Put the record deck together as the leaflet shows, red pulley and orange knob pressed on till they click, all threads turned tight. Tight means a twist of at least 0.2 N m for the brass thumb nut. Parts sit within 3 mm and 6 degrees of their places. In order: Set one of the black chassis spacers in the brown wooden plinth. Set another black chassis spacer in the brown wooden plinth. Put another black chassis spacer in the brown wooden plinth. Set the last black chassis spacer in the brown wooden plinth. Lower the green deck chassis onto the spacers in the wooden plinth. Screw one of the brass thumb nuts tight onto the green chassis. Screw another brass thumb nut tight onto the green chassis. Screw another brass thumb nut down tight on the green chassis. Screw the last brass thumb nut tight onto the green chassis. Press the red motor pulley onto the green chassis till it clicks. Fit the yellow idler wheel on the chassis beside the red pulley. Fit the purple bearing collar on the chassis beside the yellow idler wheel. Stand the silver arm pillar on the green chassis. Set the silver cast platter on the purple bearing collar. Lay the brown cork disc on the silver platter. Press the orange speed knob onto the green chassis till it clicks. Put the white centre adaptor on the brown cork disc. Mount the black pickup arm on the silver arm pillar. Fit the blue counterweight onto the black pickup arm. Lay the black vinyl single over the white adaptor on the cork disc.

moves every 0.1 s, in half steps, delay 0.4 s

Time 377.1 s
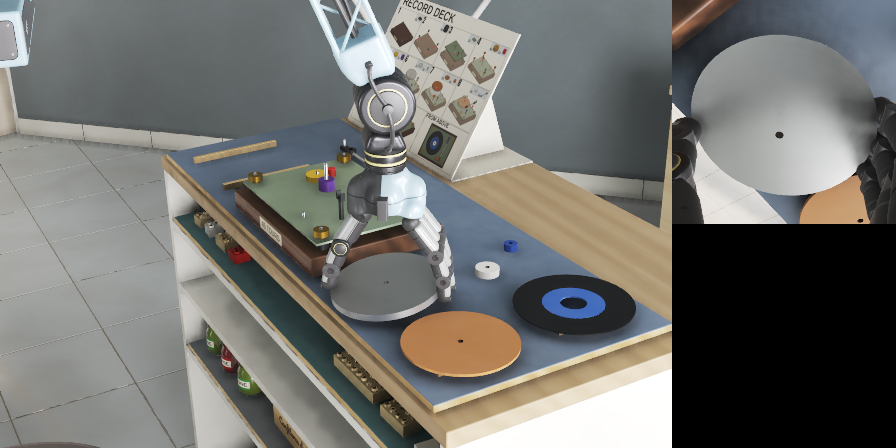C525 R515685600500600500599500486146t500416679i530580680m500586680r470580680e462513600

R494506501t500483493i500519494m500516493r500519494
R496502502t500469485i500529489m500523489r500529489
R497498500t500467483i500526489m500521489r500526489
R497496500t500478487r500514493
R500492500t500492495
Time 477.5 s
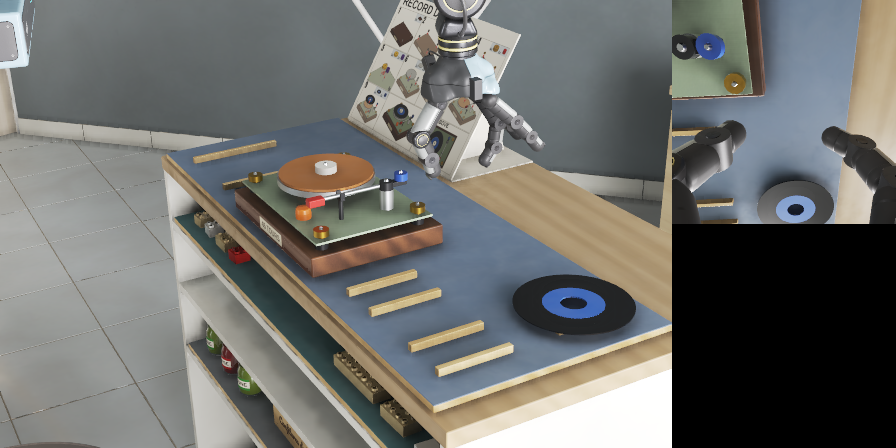C525 R547659645502600502589498545070t500453674i530624657m500546677r470624657e465504640

R548502480503410500500
R545504481503412500500
R544506482501414498500
R545518485501418498500
R543540484501422498500
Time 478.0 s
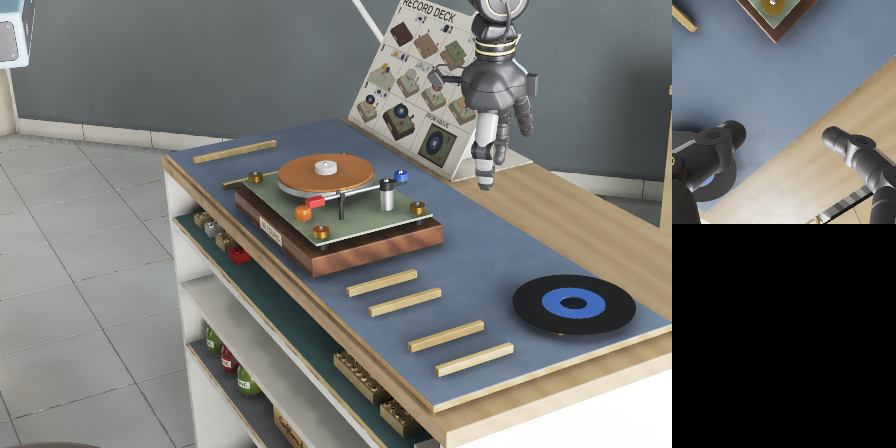C525 R558659640500600504534496594070t500453674i530624657m500546677r470624657e469515624

R538566485501432498500
R527580490501448498500
R516572494500468500500
R507552500498486499500
R503530502
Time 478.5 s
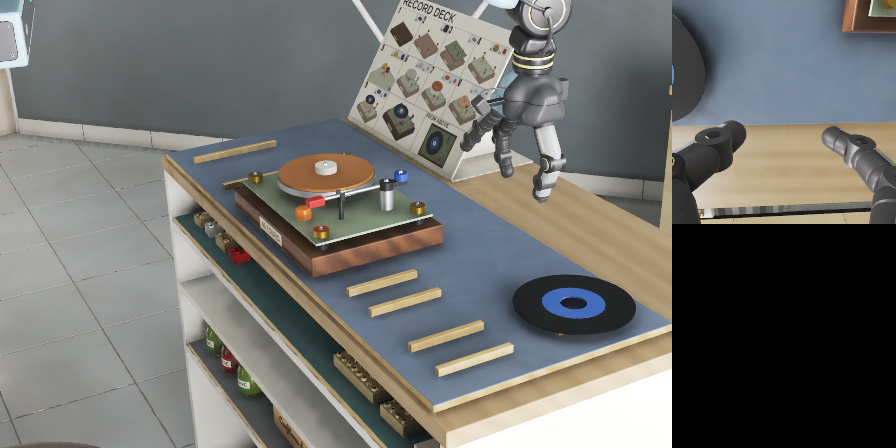C525 R570665635496600505453494588070t500453674i530624657m500546677r470624657e473534616

R500514500
hold
hold
hold
R499498502
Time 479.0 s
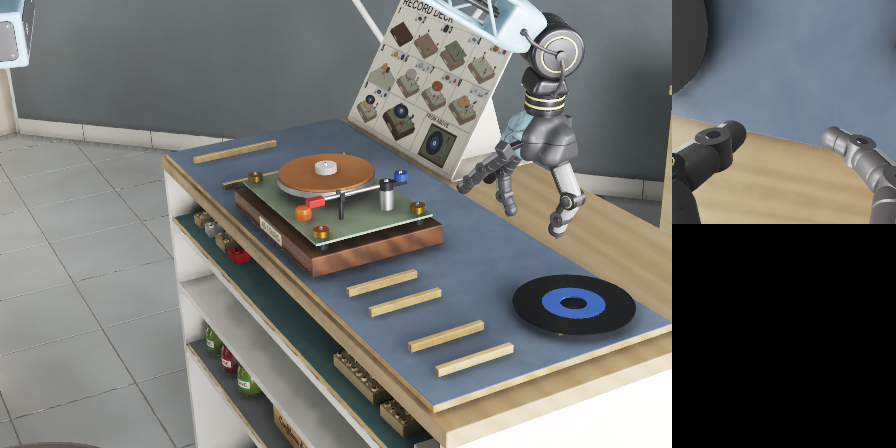C525 R573679634495600504437494577070t500453674i530624657m500546677r470624657e476553618

B500500499
B504500491
B512500475
R502502494 B521499458
R503504492 B527499448
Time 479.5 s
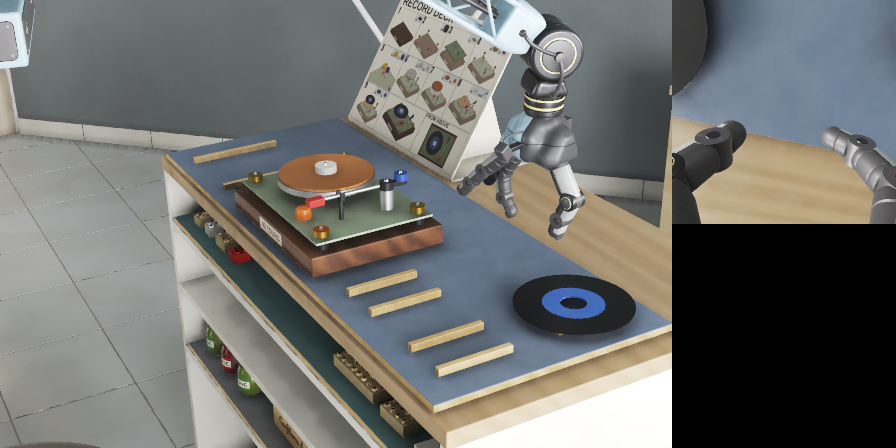C525 R573679634496600504437494577070t500453674i530624657m500546677r470624657e476553618

B528499446
R499498502 B525499452
B518499464
R499498502 B509500482
R498498506
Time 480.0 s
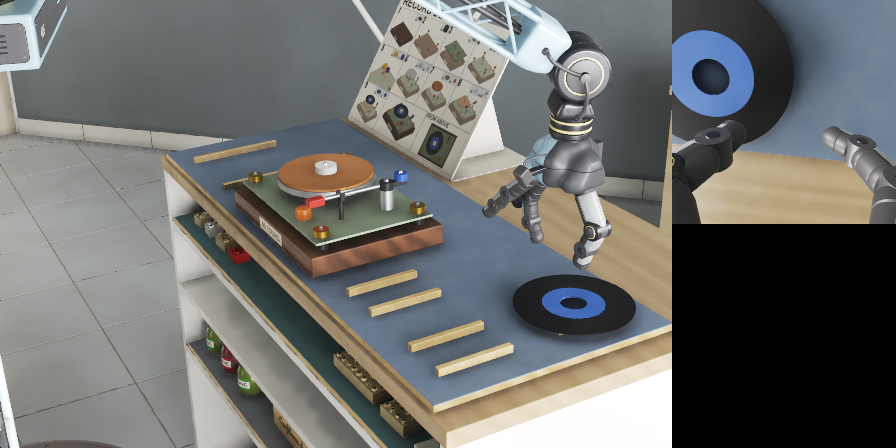C525 R580679605496600505447494585070t500453674i530624657m500546677r470624657e480552604

R499496509
hold
R501502498
hold
hold
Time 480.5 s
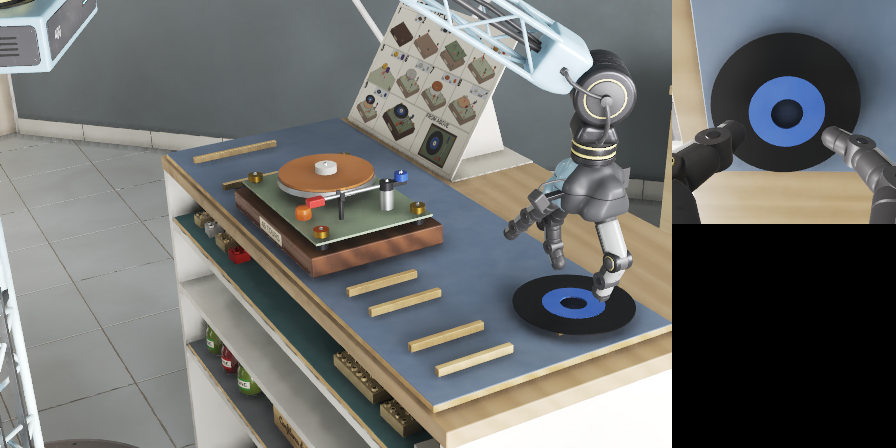C525 R582679586497600506455494589070t500453674i530624657m500546677r470624657e483553591

hold
hold
Rt500496501m500503501
Rt500479503i500499501m500519502r500499501
Rt500454497i500497502m500542497r500497502
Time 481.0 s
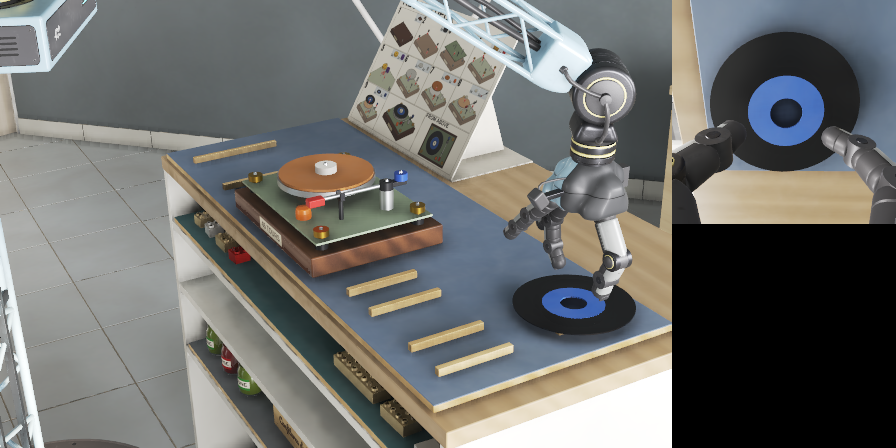C525 R582679586497600505455494589070t500453674i530624657m500546677r470624657e483552591

Rt500440485i500495503m500560487r500495503
Rt500450481m500548484r500496502
Rt500467482i500498500m500531484
Rm500514491
Rt500493495
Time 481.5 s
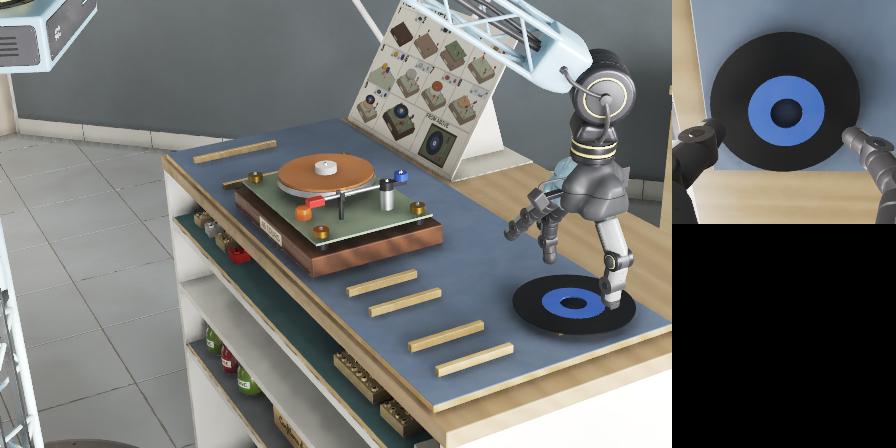C525 R582679586497600505455494589110t500433677i530623658m500566679r470623658e483552591

Rt500495497
Rt500504504i500498501m500498501r500498501
R500502500i500494503m500493504r500494503
R499506502t500509507i500491505m500490506r500491505
R497512500t500507505i500494503m500495503r500490506
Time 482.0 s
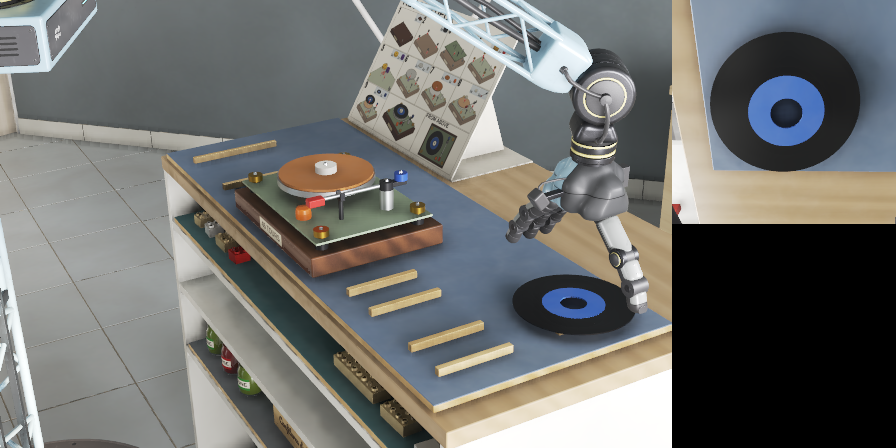C525 R582679586497600505455494589152t500382657i530618660m500618660r470619660e483552591

R498518499t500505504i500495504m500496503r500497502
R498526499i500496503m500496503r500497502
R500534500i500499500m500498501r500497501
R499536502t500510506i500495503m500493504r500491505
R499536502t500501500i500501499m500499500r500500501
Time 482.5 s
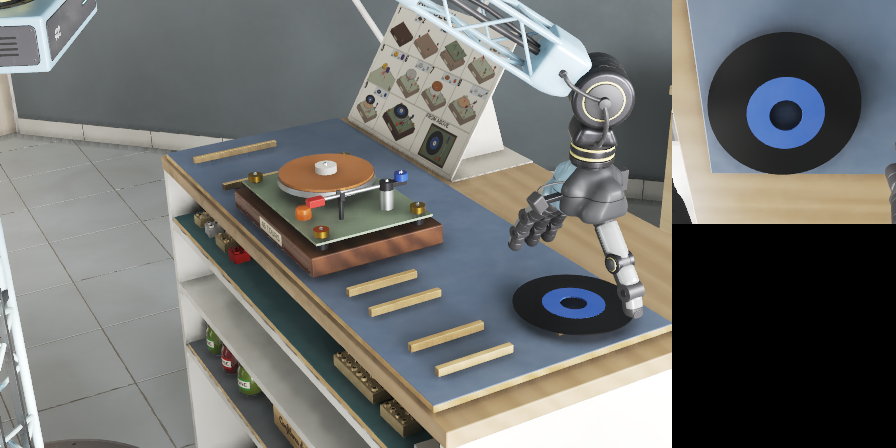C525 R582681586497600505455494589152t500390664i530610665m500610665r470609666e484553591

R500530500t500506504i500497502m500497502r500498501
R498526499t500496498i500500501m500502500r500502499
R500516500i500500501m500501500
R499510502
hold
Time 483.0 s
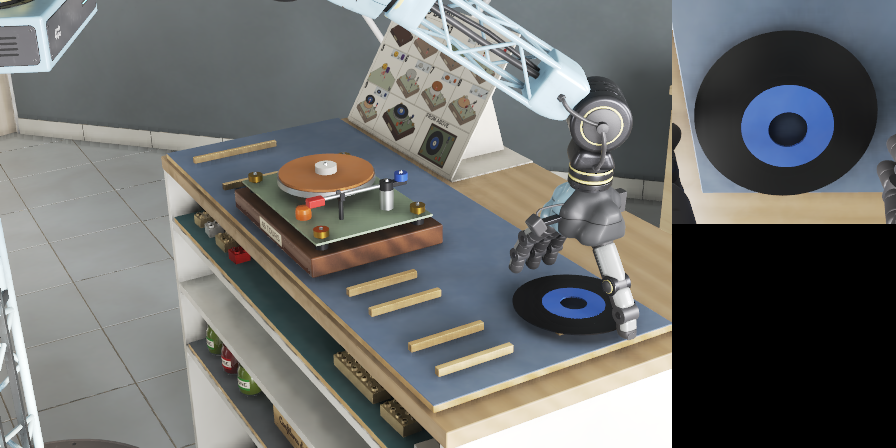C525 R582689586497600505455494589152t500395668i530606667m500605668r470605669e484560593

hold
hold
R501500496t500502502i500498502m500499501r500499501
R502500494t500506504i500495504m500495503r500496503
R502500494t500509506i500491506m500492506r500492506
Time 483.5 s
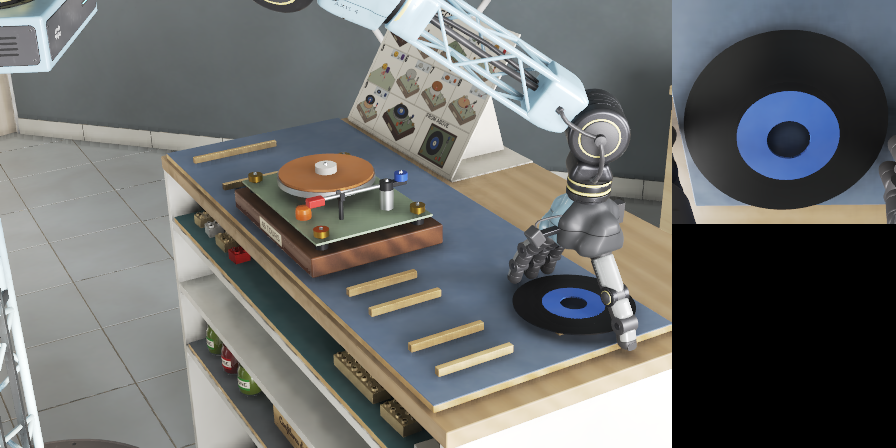C525 R582693586497600505455494589152t500392666i530606668m500606668r470605668e484564593

R502500494t500511507i500489507m500490507r500490507
R502500494t500512506i500489506m500488507r500489507
R503500495t500500499i500489504m500499500r500488505
R502500497t500498499i500494502m500500499r500493502
Rt500499500i500502499m500496502r500499500
Rt500504502i500503499m500495502
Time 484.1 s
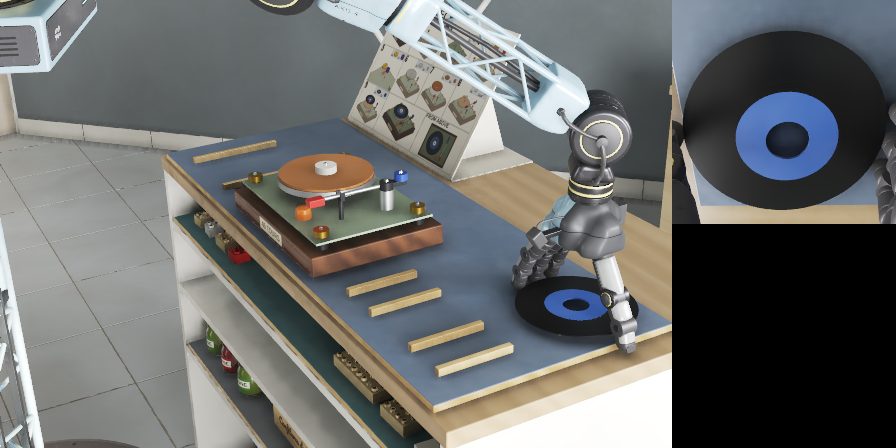C525 R582693585497600505455494589152t500399671i530598674m500600673r470599674e484565593

hold
Rt500507504i500497502m500494503r500498501
hold
hold
Ri500499501
hold
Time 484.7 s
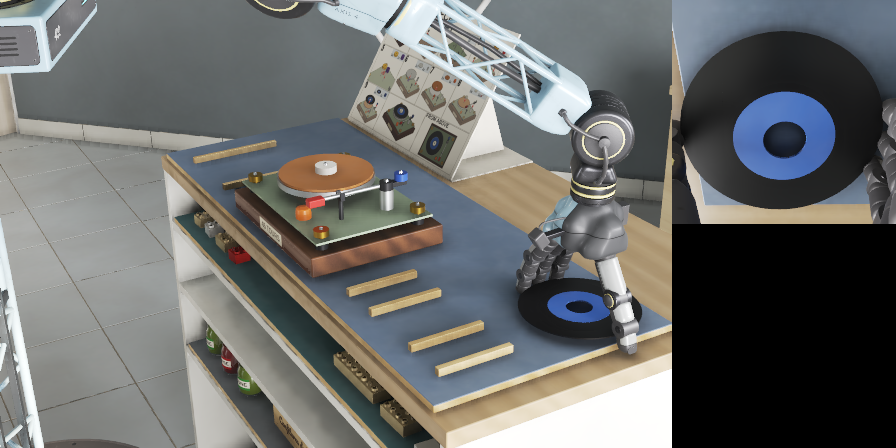C525 R582693584497600505455494589152t500400672i530593676m500598674r470592677e484566593

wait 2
R499500502
R499498502
R500494500
R501490498
R500488500
R500488500
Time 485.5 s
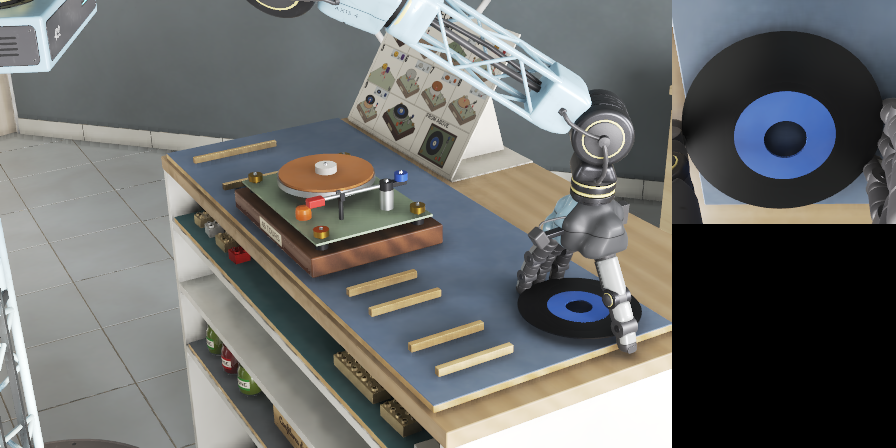C525 R582692584497600505455494589152t500400672i530592678m500598674r470591677e484566593

R500488500
R500490500
R500490500
hold
hold
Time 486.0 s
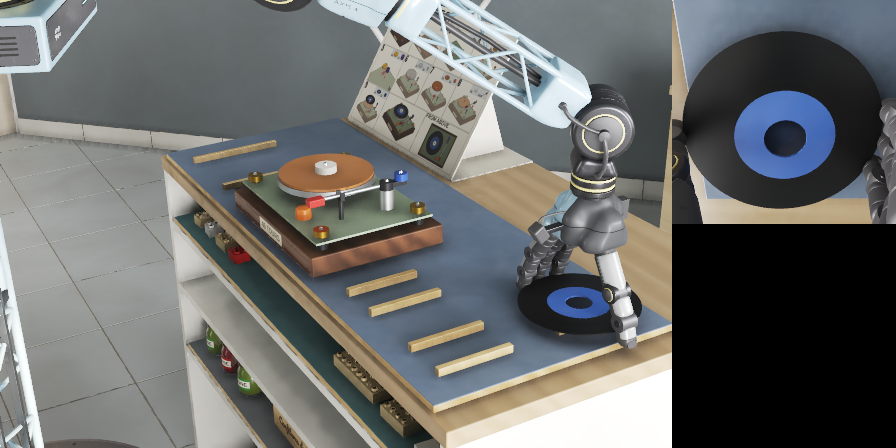C525 R583690584497600505455494589152t500400672i530592678m500598674r470591677e484563593

hold
R499488502
R497470500
R495442504500502500500
R487422508500506500500
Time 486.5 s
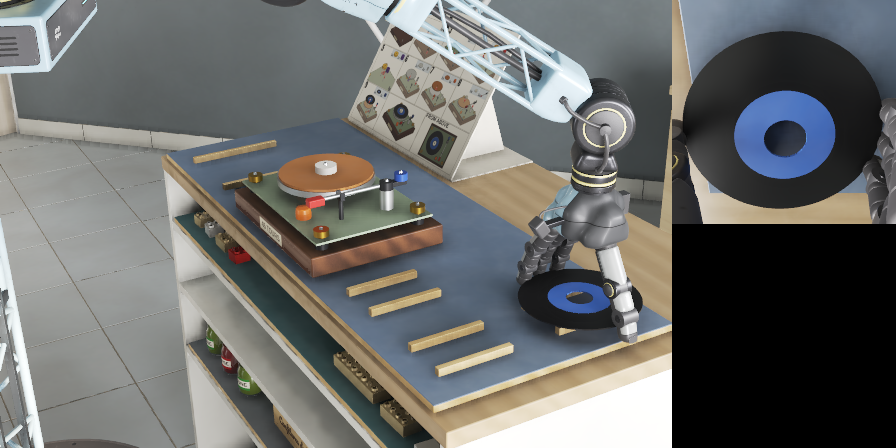C525 R583688584497600505455494589152t500400672i530592678m500598674r470591677e484562592

R475408522500510500500e478394475
R461406534500514500500
R448420549503520500500
R434440561503526500500
R422460575502530501500
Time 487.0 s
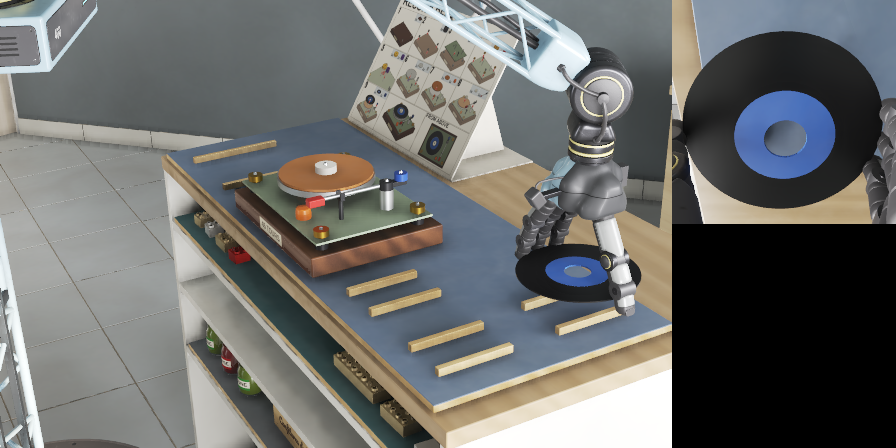C525 R581676586497600505457495590152t500400672i530592678m500597674r470591677e483550591

R414478584502534501500
R408492589501536498500
R406498591501538498500
R405498589502538501500
R406500588502536501500
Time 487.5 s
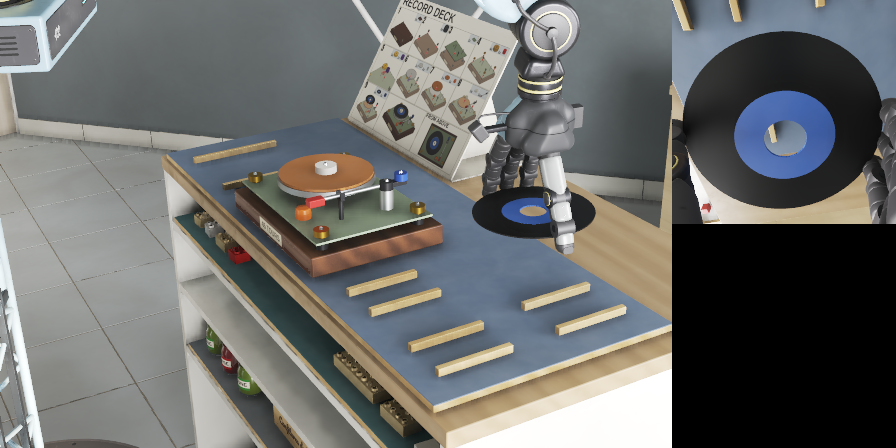C525 R565659601500600505478495597152t500400672i530592678m500597674r470591677e475519589

R408500589500536500500
R408498589501536498500
R406498591501538498500
R408500589500538500500
R410500589500536500500
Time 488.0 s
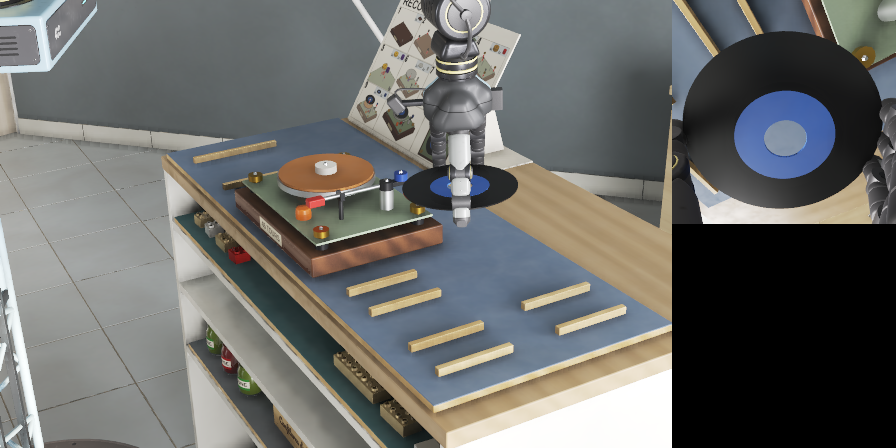C525 R541659624504600505512495599152t500401672i530592678m500597674r470591677e471497604

R416500585500534500500
R417498579498532499500
R416498580497532500500e477476609
R416500585499532502500e473480604
R420504578499532502500e474488602
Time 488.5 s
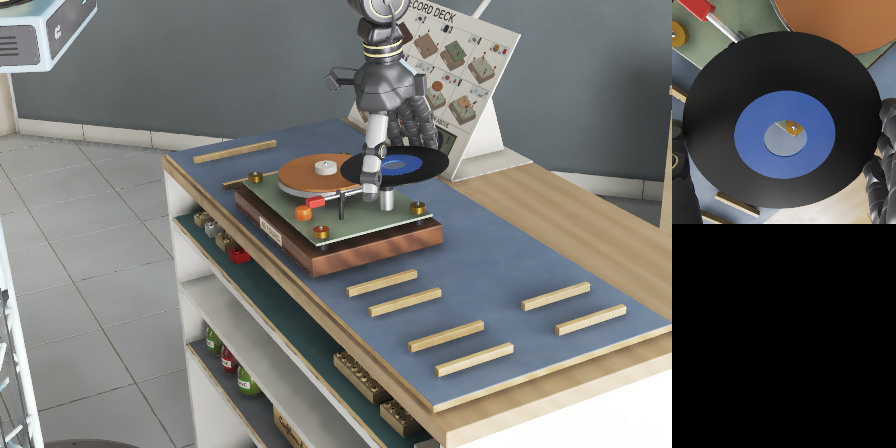C525 R517659647507600503544494589152t500401672i530592678m500597674r470591677e468484630

R431508566497528500500m500495502r500497501e477496599
R450522550497520500500e491512582
R467538533500512500500e505528562
R484538516500506500500e513530536
R495528504
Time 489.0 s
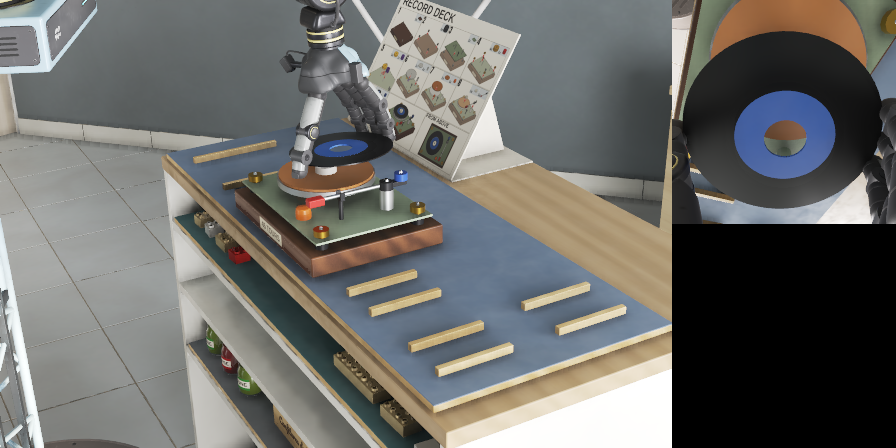C525 R496659668508600499568495573152t500401672i530592678m500597674r470591677e462478658

R497514500
R500504500
hold
hold
hold
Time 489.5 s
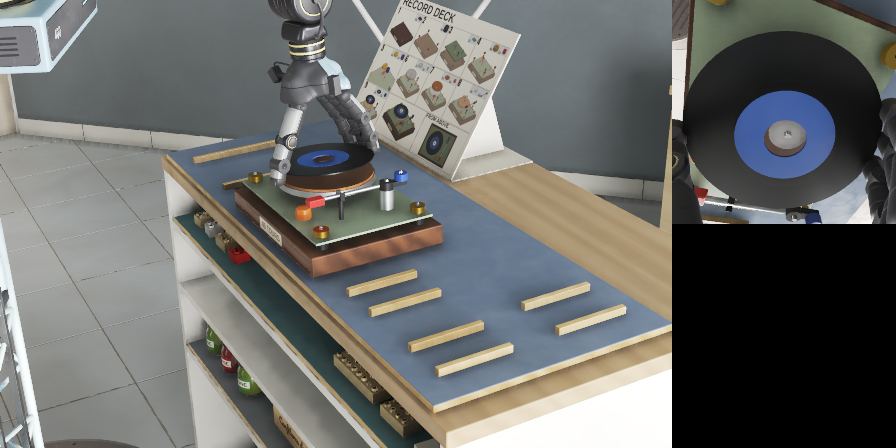C525 R490667674508600498574496567152t500401672i530592678m500597674r470591677e462483673

R502500501502500501500
R502500504
R502502504
R500504503
R500504500
R501504498
R500504500501500498500
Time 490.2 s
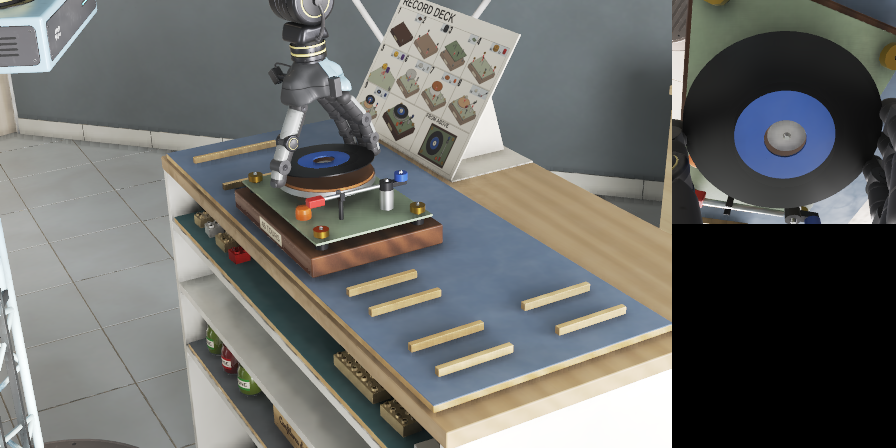C525 R490667674508600498574496567152t500401672i530592678m500597674r470591677e463484672

R500506500
R501504498
R502502497
R503500495
R502500497502500501500
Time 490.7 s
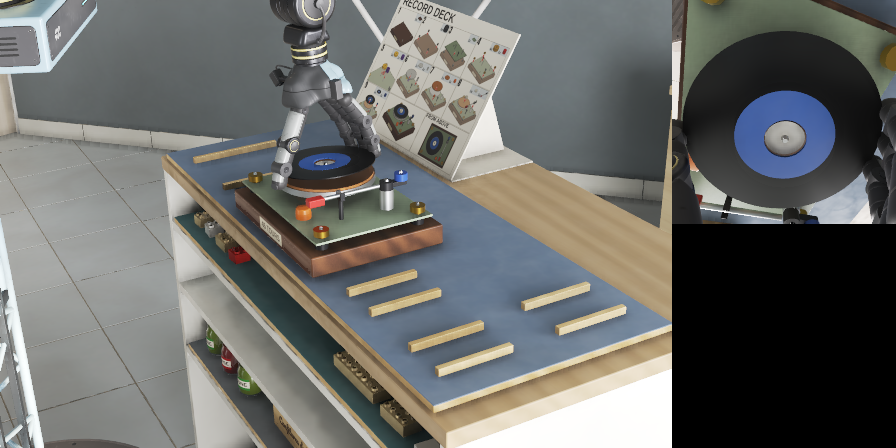C525 R490669674508600499574495567152t500401672i530592678m500597674r470591677e464485672

R502502497504500505500
R502504497505500506500
R501504498508500506500
R498506499508500506500
R498508499507500505500t500503501i500497501m500496502r500497501
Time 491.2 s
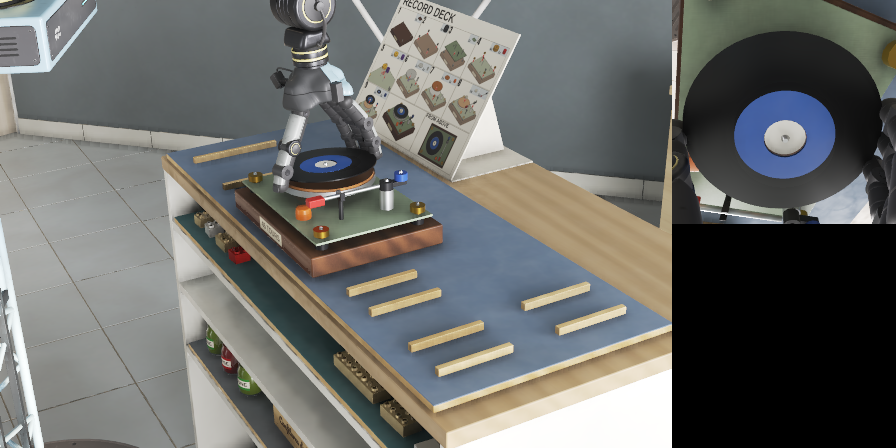C525 R491669674508600499574495567152t500401672i530592678m500597674r470591677e465485671

R500512500
R500500500500500500500
R499496502m500496502
Rm500497502
hold
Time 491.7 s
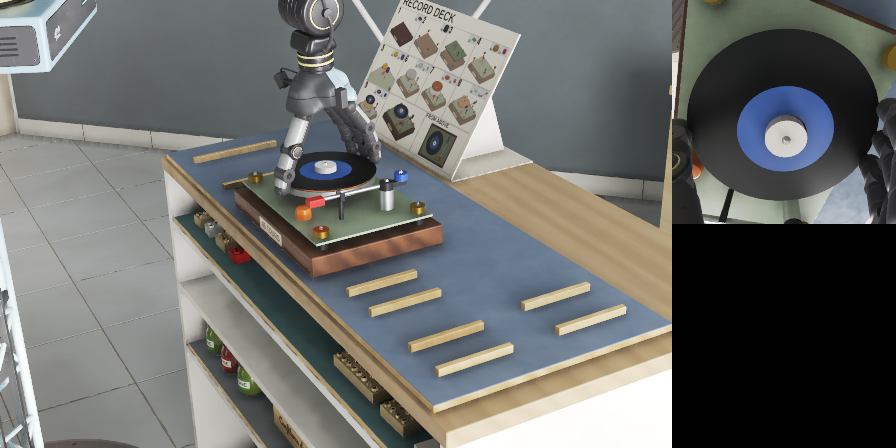C525 R491670674503600505574495567152t500404674i530591678m500594676r470589678e469487659

hold
hold
R500500500500500503500i500499500m500499500
Rt500501501r500499500
Rt500499500i500501500m500501500r500501500
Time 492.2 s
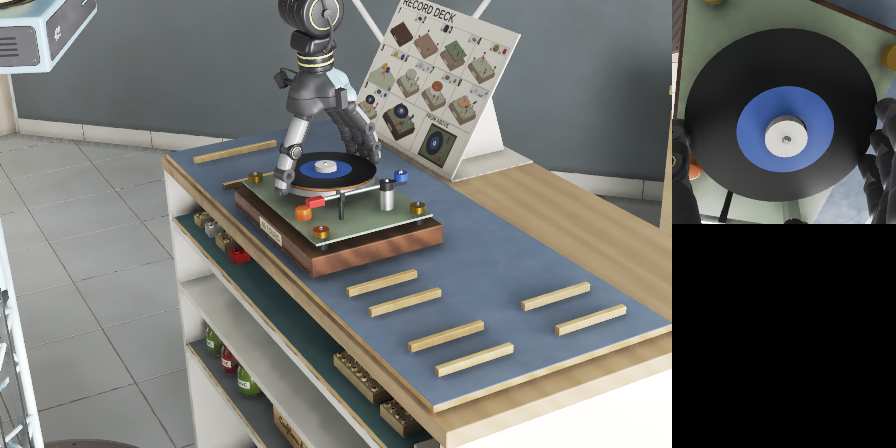C525 R491670674503600505574494567152t500404674i530590678m500593677r470588678e469487659

Ri500501500m500501500
Rt500500499i500501499r500501500
Rt500499499i500501499m500500499r500501500
Ri500502499m500501499r500502500
Rt500495497i500506497m500505497r500506498
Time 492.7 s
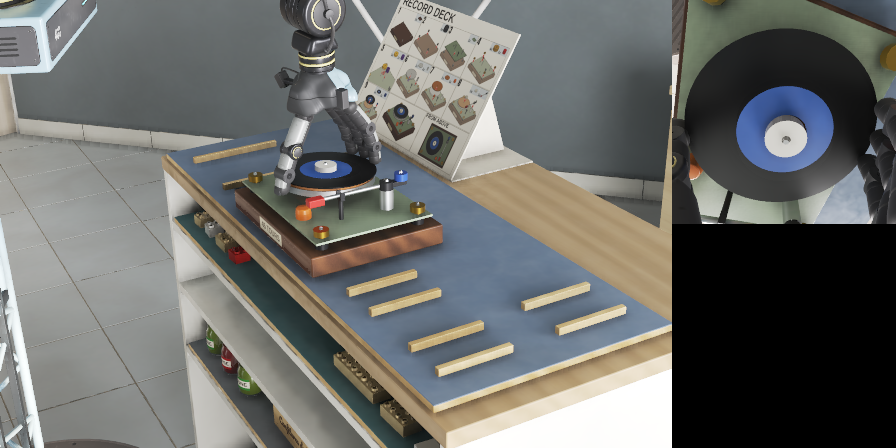C525 R491670674502600505574495567152t500403674i530590678m500593677r470588678e469487657

Rt500493495i500509494m500508495r500510494
Rt500492495i500510494m500508495r500511493
Rt500495497i500507495r500508494
hold
hold
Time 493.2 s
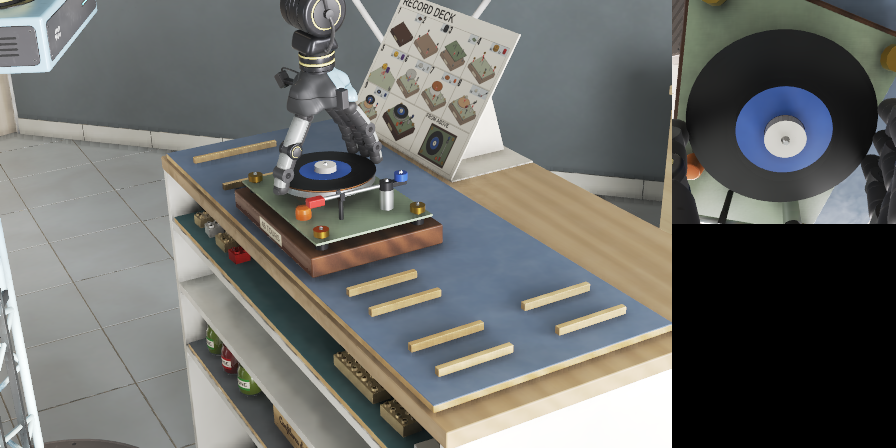C525 R491670674502600505574495567152t500401672i530593677m500596675r470592677e469487657

hold
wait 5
R500490500
R500476500
R498450499
R498422499
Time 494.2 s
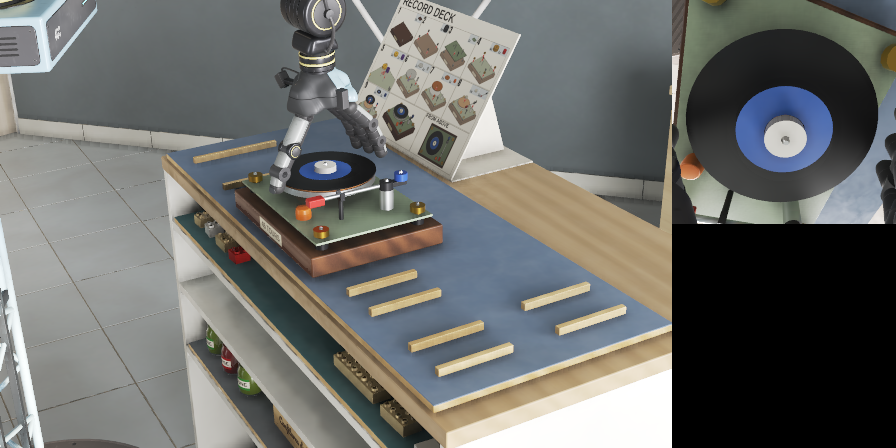C525 R491670674502600505574495567152t500394668i530603670m500604670r470603670e469487657

R497402500
R497396500
R500396500
R500400500
R500416500
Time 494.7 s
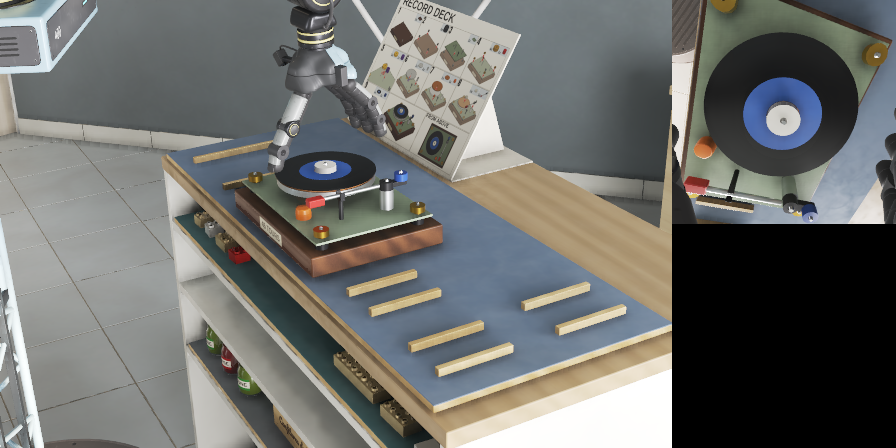C525 R491658674502600505574495567152t500394668i530603670m500604670r470603670e463479654

R500442500
R500470500
R502488501
hold
hold
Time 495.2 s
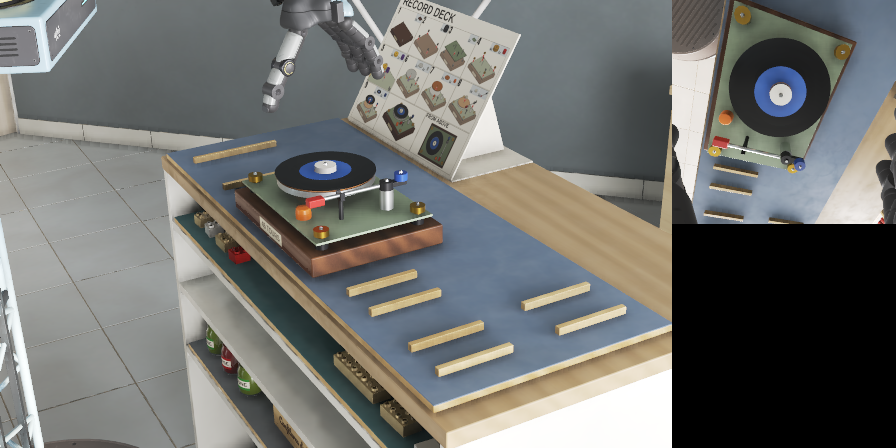C525 R491633674503600505574495567152t500394668i530603670m500604670r470603670e445460645

hold
hold
hold
hold
hold
